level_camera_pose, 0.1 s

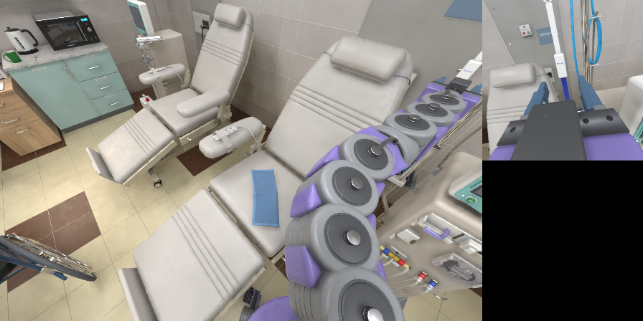R 573 237 475, 76 0 65, 65 -1 -76, 60. Base. Head 22 48. Camera 1625, 0 74 67, 100 0 0
R643559369576500565565499424060 B500500500 E500500

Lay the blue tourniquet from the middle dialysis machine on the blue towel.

R651560376576500565565498424046
